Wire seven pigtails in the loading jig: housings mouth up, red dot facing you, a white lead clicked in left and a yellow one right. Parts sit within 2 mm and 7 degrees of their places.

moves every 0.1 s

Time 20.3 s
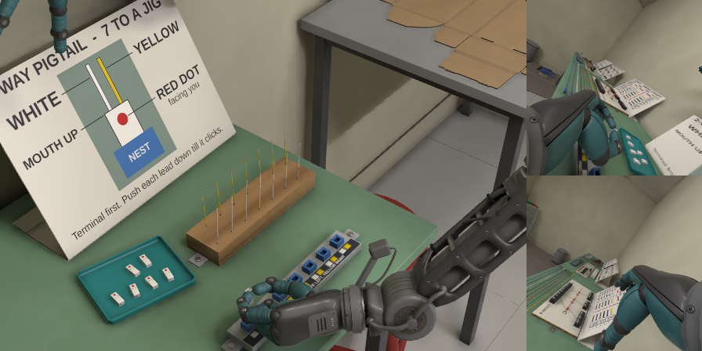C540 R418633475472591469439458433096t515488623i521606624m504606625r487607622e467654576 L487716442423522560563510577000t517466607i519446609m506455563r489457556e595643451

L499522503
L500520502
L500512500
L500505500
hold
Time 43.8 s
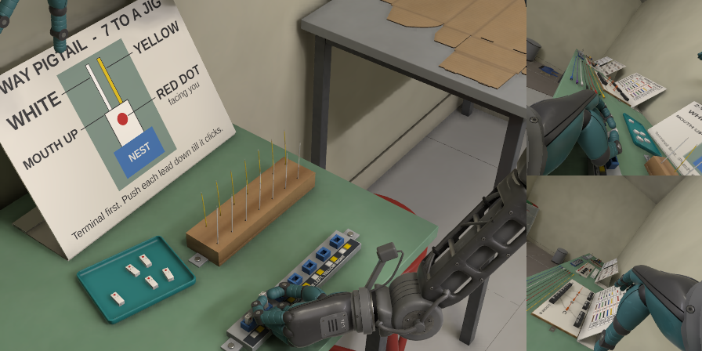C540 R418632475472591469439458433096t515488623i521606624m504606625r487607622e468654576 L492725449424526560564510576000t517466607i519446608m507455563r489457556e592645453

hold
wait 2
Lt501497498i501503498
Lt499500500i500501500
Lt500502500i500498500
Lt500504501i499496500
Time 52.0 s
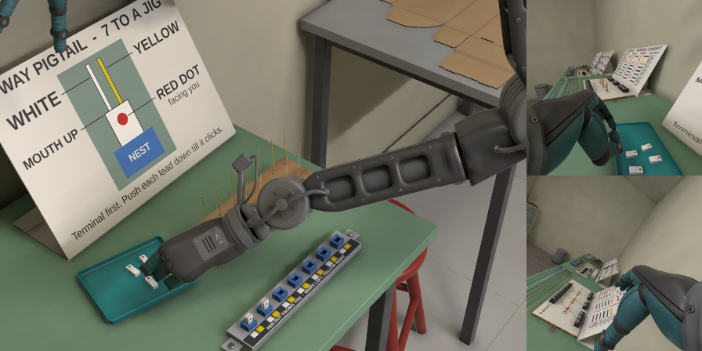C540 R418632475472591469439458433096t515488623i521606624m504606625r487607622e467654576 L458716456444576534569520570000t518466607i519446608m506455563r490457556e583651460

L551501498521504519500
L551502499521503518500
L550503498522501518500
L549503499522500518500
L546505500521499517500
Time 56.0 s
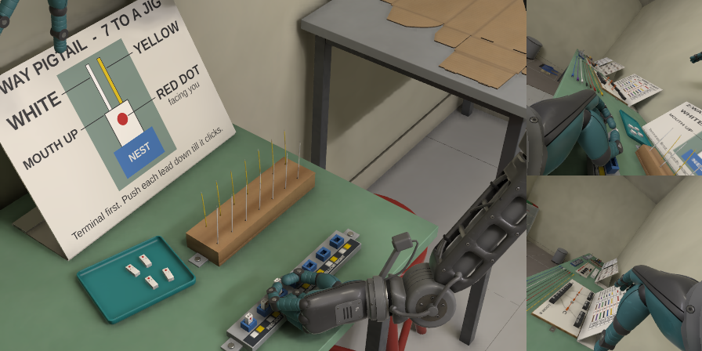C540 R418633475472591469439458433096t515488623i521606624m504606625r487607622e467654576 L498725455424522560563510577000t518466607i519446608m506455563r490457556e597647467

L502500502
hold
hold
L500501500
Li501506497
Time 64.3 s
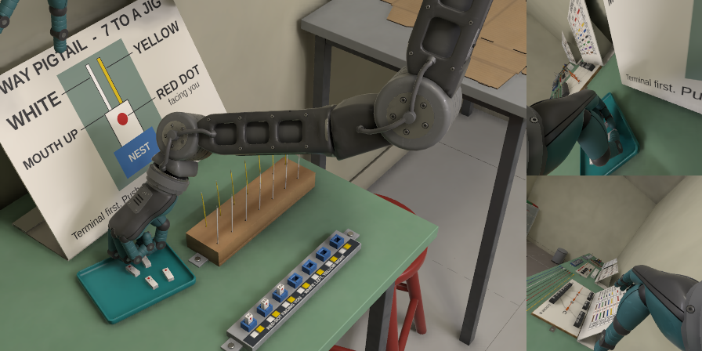C540 R418632475472591469439458433096t515488623i521606624m504606625r487607622e467654576 L446733476508599488585500553000t517466607i519446608m506456567r490460559e544653468

L500495499501500501500
L501490499502500503500
L502484498507500509500m500500497r500499499
L503481498511500514500
L505477496515500519500
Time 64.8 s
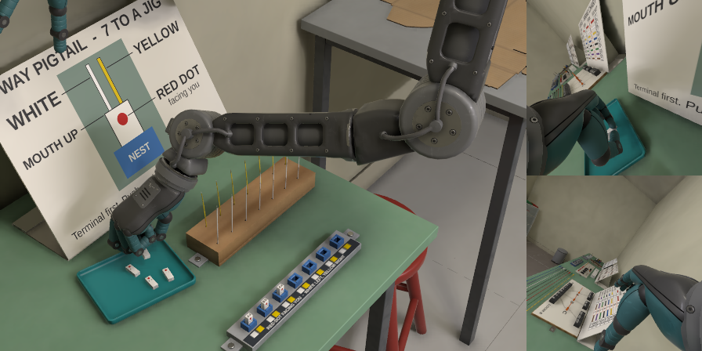C540 R418632475472591469439458433096t515488623i521606624m504606625r487607622e467654576 L446726476494600499585505553000t517466607i519446608m507456563r490458557e552654464

L508475496517500521500i501506497m500499499r500499499
L518477494518500521500
L528482492519500520500e553490482
L538490490520500519500e557488487
L543496489521499519500e557487498
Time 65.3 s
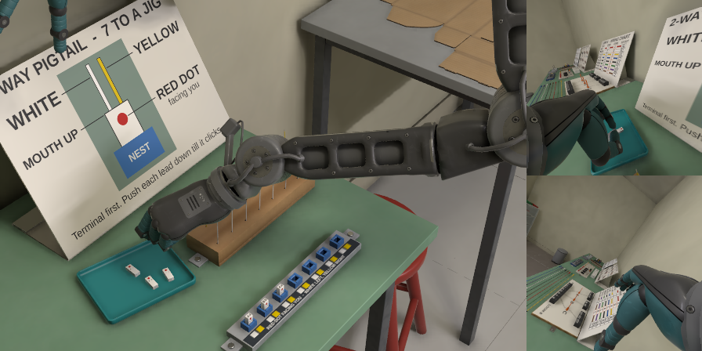C540 R418633475472591469439458433096t515488623i521606624m504606625r487607622e468654576 L457717473461587531581516557000t517466607i519446608m507455563r490457556e577650455

L547500489522498518500
L548501489522497518500
L548502489522496517500
L549503490522496517500
L549503490522495517500
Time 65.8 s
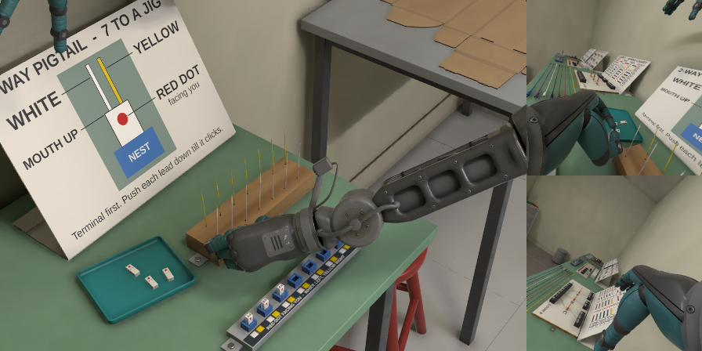C540 R418633475472591469439458433096t515488623i521606624m504606625r487607622e468654576 L480715469438555556573515566000t517466607i519446608m507455563r490457556e600645463

L548503489521494517500
L545505491520493517500
L540507492517493515500
L533511494511495509500
L526514496
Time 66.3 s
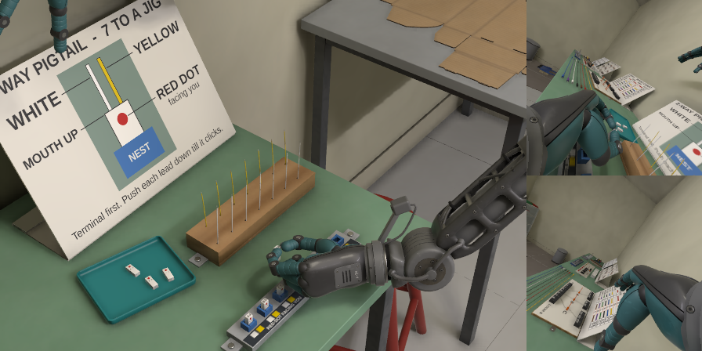C540 R418633475472591469439458433096t515488623i521606624m504606625r487607622e468654576 L499717464424523560564510576000t517466607i519446608m507455563r490457556e606644471

L520516497501500501500
L516516497
L509510498
L504504499
hold
hold
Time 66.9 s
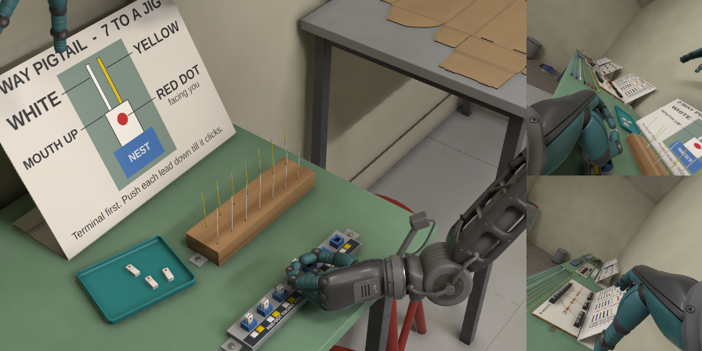C540 R418632475472591469439458433096t515488623i521606624m504606625r487607622e468654576 L505722463424522561564510576000t517466607i519446608m507455563r490457556e604644471

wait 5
L500502499
L500503498
L500503497
L501503498
L500502499
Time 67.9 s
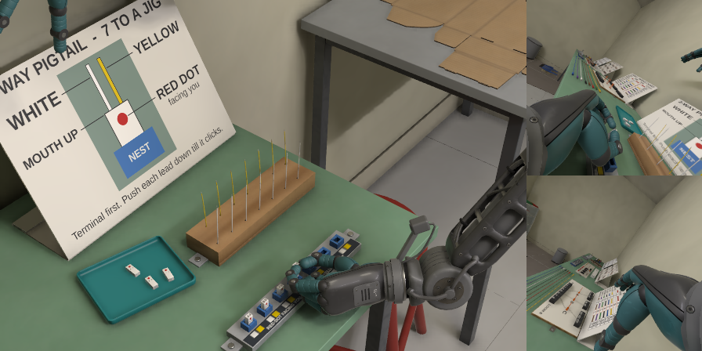C540 R418632475472591469439458433096t515488623i521606624m504606625r487607622e468654576 L505724462424522561564510576000t517466607i519446608m507455563r490457556e603645471

L498502500
L497502500
L498502500
hold
L500501501
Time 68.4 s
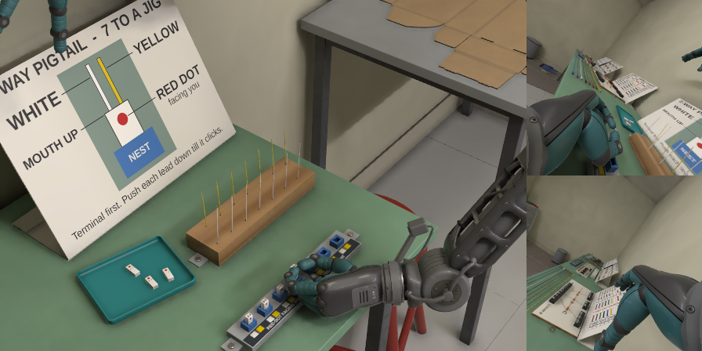C540 R418632475472591469439458433096t515488623i521606624m504606625r487607622e468654576 L504724462424522561564510576000t518466607i519446608m507455563r490457556e602645471

hold
L500501501
L500501501
hold
L500501501499500498500
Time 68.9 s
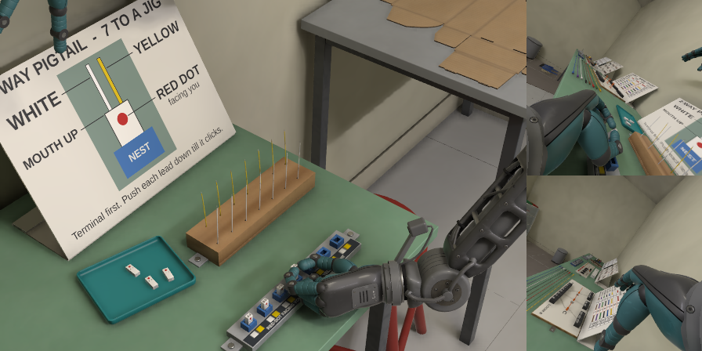C540 R418632475472591469439458433096t515488623i521606624m504606625r487607622e468654576 L504725463424522561564510576000t518466607i519446608m507455563r490457556e602646471

L500501500498500497500
L500501499498500498500
L501501498
hold
hold
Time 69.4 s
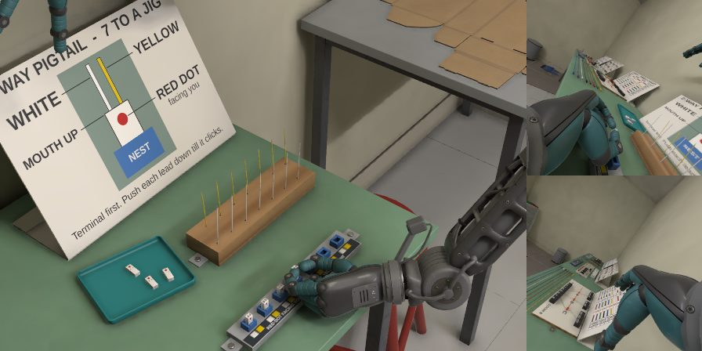C540 R418632475472591469439458433096t515488623i521606624m504606625r487607622e468654576 L505725462424526560564510576000t518466607i519446608m507455563r490457556e603645471

hold
hold
hold
Lt500496498i501503498
Lt499500500i500501500
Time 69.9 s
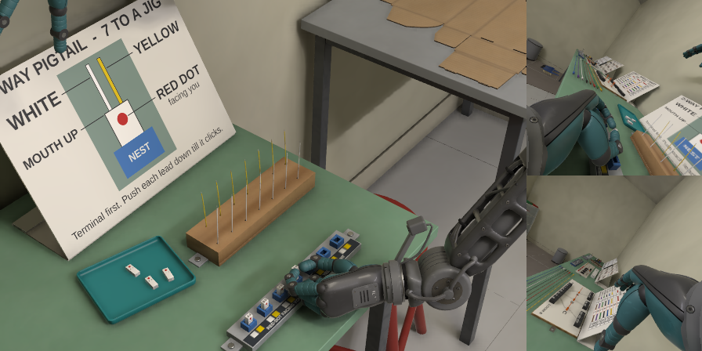C540 R418632475472591469439458433096t515488623i521606624m504606625r487607622e468654576 L505725462424526560564510576000t518466607i519446608m507455563r490457556e603645471

L500501500t500502500i500498500
Lt500505501i499496500
Lt500504500i499495500m500500501
Lt500499500i499495500m500501505r500502505
Lm500501506r500503506
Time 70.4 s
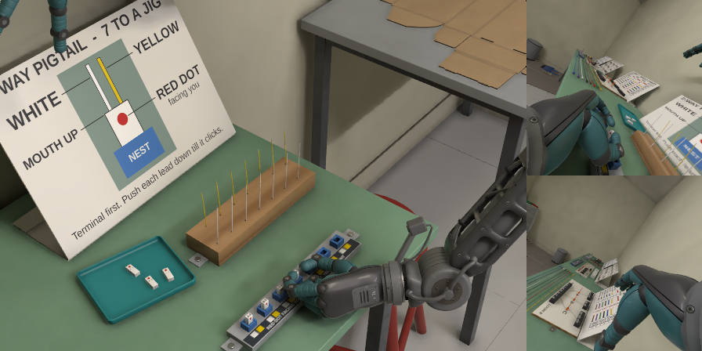C540 R418632475472591469439458433096t515488623i521606624m504606625r487607622e468654576 L505725462424526560564510576006t518469607i518440608m507456565r490459558e603645471

Lm500500506r500502508
Lm500500506r500500506
Lm500500502
Lm500500502
Lm500500502
hold
L500498500t500502500i500498500
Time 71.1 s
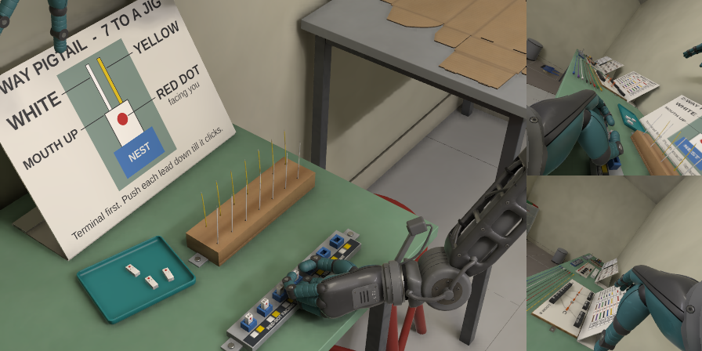C540 R418632475472591469439458433096t515488623i521606624m504606625r487607622e468654576 L505725462424526560564510576004t518467607i518439608m507457573r490459565e603645471

L500490500498501498500m500500501
L498481500494503496500e519488499
L493475499488505492500e524483493
L484475499483507489500
L472482498479506486500
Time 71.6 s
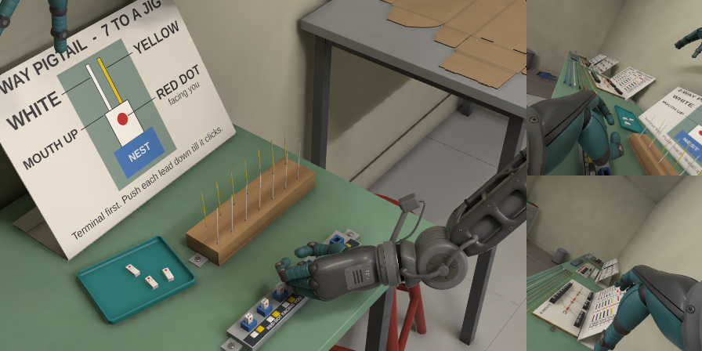C540 R418633475472591469439458433096t515488623i521606624m504606625r487607622e467654576 L502717462432542560570514570007t518469607i518437608m507457574r490459566e611639467

L463491498478504484500
L457498500478502483500
L456500499479501483500m500500501
L455501498479499482500
L455501498480498481500
